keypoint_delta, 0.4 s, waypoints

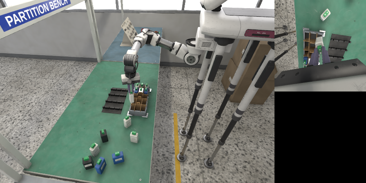R -56 639 768, -2 100 0, -98 -2 -22, 12. Base. Camera 852, -2 64 76, 100 2 0

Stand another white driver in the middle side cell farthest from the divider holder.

R586511596491500491514501511 B500500500
